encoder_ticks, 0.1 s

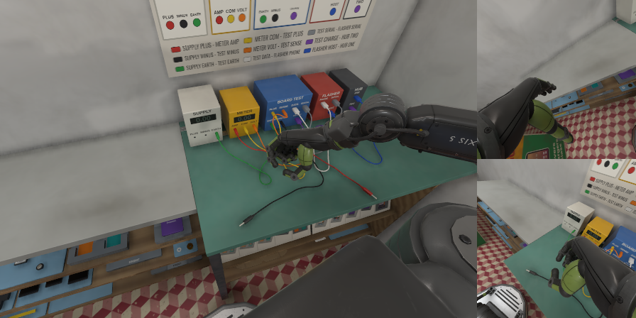R joints 85 106 -93 139 -87 40 -153, 310 -266 172, -9 42 -90, 98 20 0, 7, tips 18 31 106, 18 63 108, 6 44 74, -10 40 66, -22 39 60. L joints 112 96 -88 142 81 -81 46, 331 328 258, 0 0 -100, -100 0 0, 96, tips 15 12 123, 21 -106 124, 4 -106 125, -13 -107 122, -28 -104 102. Torso joints 461. Base. Head -29 50. Camera 88 -35 576, 57 -32 -76, -49 -87 0
3015,3250,991,3631,1059,2509,308,7,18,31,106,18,63,108,6,44,74,-10,40,66,-22,39,60,3325,3141,1048,3659,2972,1127,2574,96,15,12,123,21,-106,124,4,-106,125,-13,-107,122,-28,-104,102,461,0,0,2048,1716,2611

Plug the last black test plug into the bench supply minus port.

3015,3253,989,3629,1065,2507,299,7,18,31,106,18,63,108,6,44,74,-10,40,67,-21,39,60,3326,3137,1050,3662,2972,1124,2580,96,15,12,123,21,-106,124,4,-106,125,-13,-107,122,-28,-104,102,461,5,37,2044,1715,2611
